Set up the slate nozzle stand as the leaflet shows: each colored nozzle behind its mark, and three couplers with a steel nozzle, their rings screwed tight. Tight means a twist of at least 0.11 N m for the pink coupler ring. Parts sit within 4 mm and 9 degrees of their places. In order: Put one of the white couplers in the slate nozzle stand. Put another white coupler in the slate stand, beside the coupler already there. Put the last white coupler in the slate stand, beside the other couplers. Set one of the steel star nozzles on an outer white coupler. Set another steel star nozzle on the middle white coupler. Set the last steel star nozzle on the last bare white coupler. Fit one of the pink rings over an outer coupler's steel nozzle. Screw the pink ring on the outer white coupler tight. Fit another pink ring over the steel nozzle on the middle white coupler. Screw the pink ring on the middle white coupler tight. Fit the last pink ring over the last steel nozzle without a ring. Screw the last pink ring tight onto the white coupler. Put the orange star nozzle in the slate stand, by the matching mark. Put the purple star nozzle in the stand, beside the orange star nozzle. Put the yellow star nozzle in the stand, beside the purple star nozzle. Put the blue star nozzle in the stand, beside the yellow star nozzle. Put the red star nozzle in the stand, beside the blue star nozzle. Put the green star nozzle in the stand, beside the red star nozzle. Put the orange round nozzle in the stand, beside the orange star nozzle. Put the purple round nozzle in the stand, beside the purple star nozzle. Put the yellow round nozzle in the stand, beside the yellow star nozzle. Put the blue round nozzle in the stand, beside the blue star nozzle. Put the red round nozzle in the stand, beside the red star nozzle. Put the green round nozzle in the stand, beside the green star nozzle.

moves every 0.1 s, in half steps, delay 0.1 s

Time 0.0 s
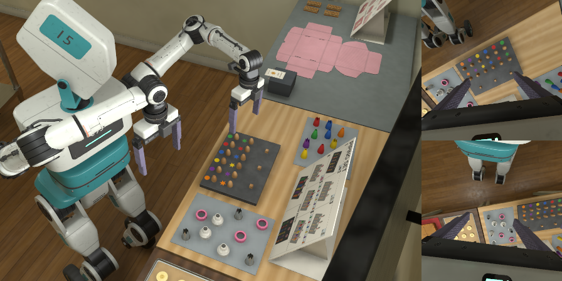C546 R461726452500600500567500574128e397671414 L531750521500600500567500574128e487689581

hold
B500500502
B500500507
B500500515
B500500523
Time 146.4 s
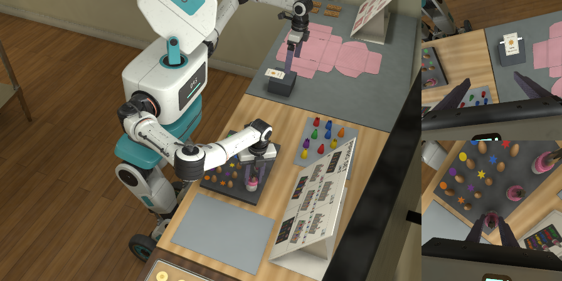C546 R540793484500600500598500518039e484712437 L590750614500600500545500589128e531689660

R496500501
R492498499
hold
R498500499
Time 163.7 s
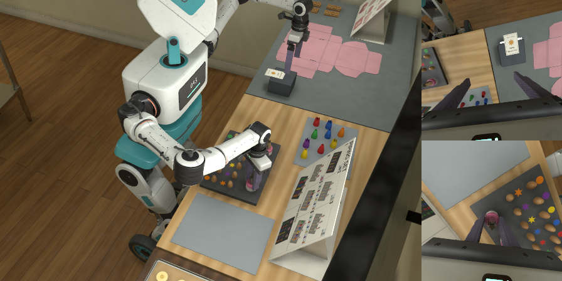C546 R540795484500600500454500589040e484716436 L590750614500600500545500589128e531689660

R500500500500568500500
R500500500500596500500
R500502500500604500500e501490503
R500502500500606500500
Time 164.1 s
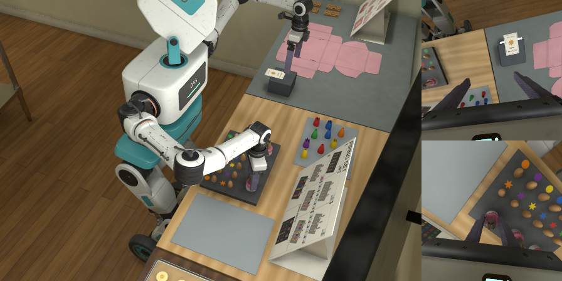C546 R540795484500600500497500600040e484716436 L590750614500600500545500589128e531689660

R500500500500606500500
R500500500500606500500
R500500500500606500500
R500500500501606498500e501492503
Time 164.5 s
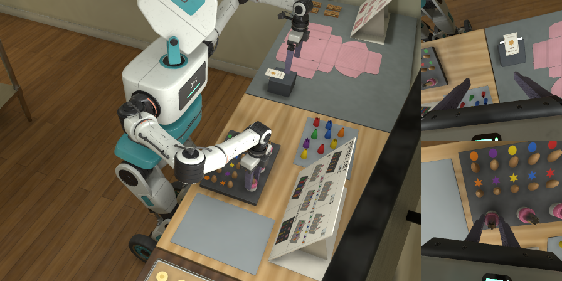C546 R540795484500600500571500571040e484714436 L590750614500600500545500589128e531689660

R500500500501604498500
R500500500500604500500
R500502500500606500500
R500502500498606499500e499486502
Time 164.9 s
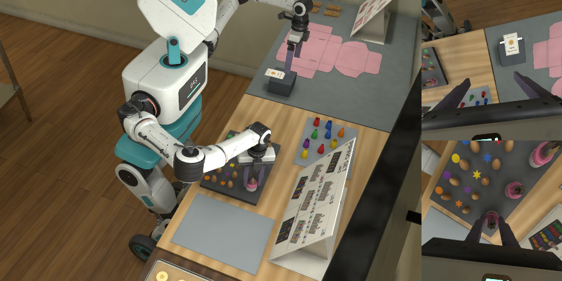C546 R540795484500600500600500508040e484713436 L590750614500600500545500589128e531689660

R500502500500606500500
R500502500500606500500
R500502500500606500500
R500500500498604499500
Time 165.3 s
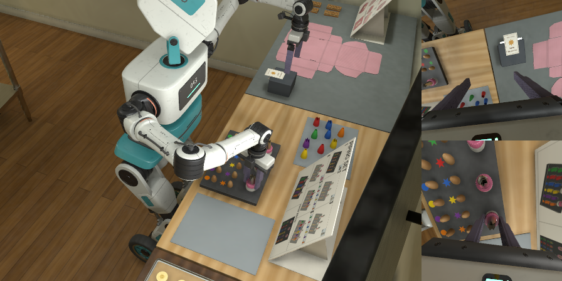C546 R540795484500600500566500425040e484711437 L590750614500600500545500589128e531689660

R500502500498604499500e502488505
R500502500500606500500
R500502500500606500500
R500502500500606500500
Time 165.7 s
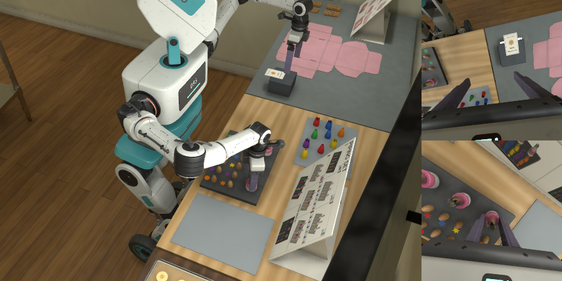C546 R540796484500600500491500400040e484709437 L590750614500600500545500589128e531690660

R500502500500606500500
R500502500500606500500e502486505
R500502500499606502500
R500502500499604502500
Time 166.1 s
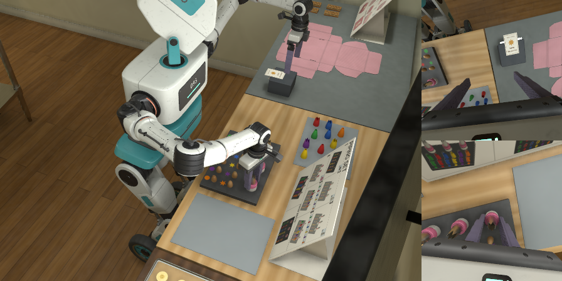C546 R540796484501600500421501439040e484707438 L590750614500600500545500589128e531689660

R500502500500604500500
R500502500500606500500
R500502500500606500500e502484507
R500500500500582500500
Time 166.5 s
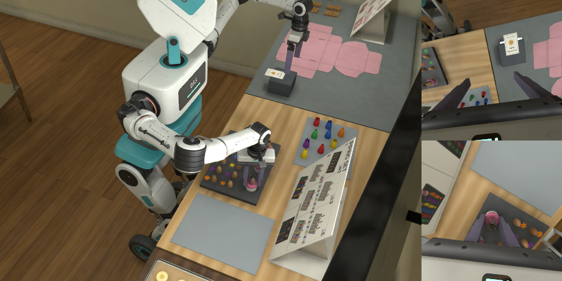C546 R540796484500600500401500515040e485705439 L590750614500600500545500589128e531689660

R500500500500538500500
hold
hold
R500500500500500500510
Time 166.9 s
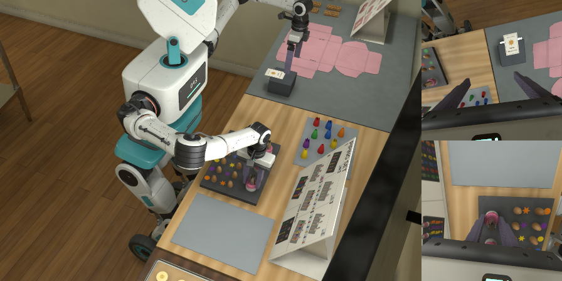C546 R540796484500600500413500550040e485703439 L590750614500600500545500589128e531689660

R500500500500500500509
hold
hold
R500500500500492500500
R500500500500456500500
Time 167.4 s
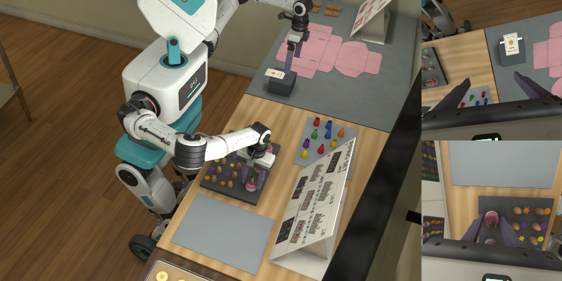C546 R540796484500600500413500550050e485703439 L590750614500600500545500589128e531689660

R500500500500416500500
R500500500499400502500
R500500500500396500500
R500502500500396500500
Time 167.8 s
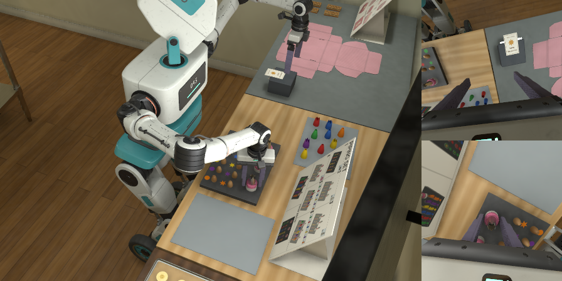C546 R540796484500600500400500499049e485705439 L590750614500600500545500589128e531689660

R500500500500396500500e499506497
R500500500500396500500
R500500500500396500500
R500500500500396500500
